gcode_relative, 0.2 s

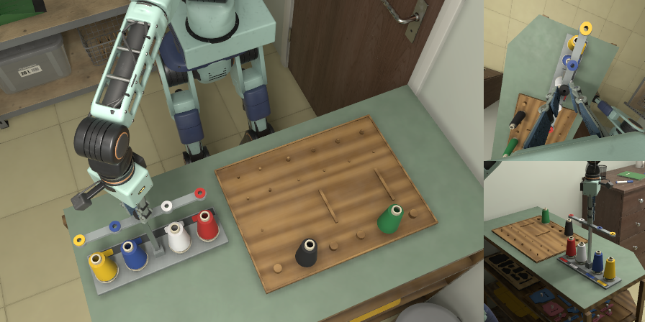R 530 -347 281, 0 0 -100, -82 -57 0, 23. Base. Camera 993 -283 1221, -45 17 -87, 38 93 -2

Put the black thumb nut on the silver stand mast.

G91 G1 X-0.1 Y0.0 Z-4.9 A0.0 B0.0 C0.0 S15.2
